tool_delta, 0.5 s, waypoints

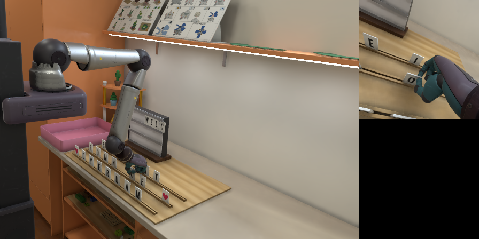R -149 644 1270, -6 97 25, 81 -9 58, 0, tips 17 38 106, 19 52 108, 7 44 69, -10 40 62, -21 40 56. Base. Camera 696, 2 28 96, 100 -8 0

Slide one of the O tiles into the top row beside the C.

R536557420500500500500t502515491i503486490m500500495r500501495l500501497 B500500500
